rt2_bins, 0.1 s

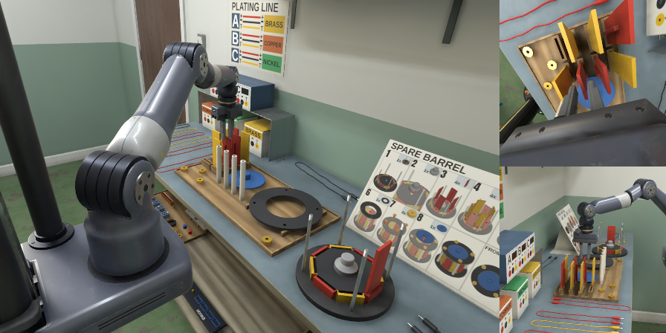R 579 391 167, 0 1 -100, 100 -1 0, 22. Base. Camera -71 -551 605, 57 69 -45, 79 -62 4

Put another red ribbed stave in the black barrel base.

0 129 128 123 128 128 128 204 128 128 128
